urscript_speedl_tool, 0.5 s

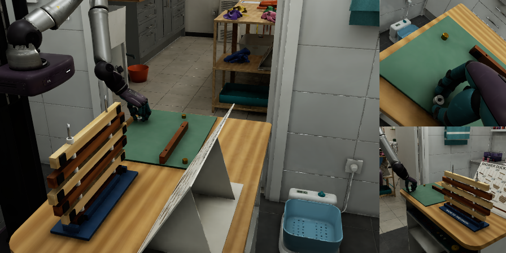R -205 664 1450, 1 99 11, 99 0 -11, 19, tips 15 30 124, 24 63 125, 6 64 126, -10 40 66, -21 39 60. Base. Camera 689, 0 44 90, 100 0 0

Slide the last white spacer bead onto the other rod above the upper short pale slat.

speedl(in_tool([0.000, 0.000, 0.000, 0.00, 0.00, 0.00]), a=5)
rq_move(255)
set_thumb([0.000, 0.008, -0.002])
set_index([0.000, -0.012, 0.000])
set_middle([0.000, -0.007, -0.001])
set_ring([0.000, 0.000, 0.000])
set_little([0.000, 0.000, 0.000])
set_base([0.000, 0.000, 0.000])
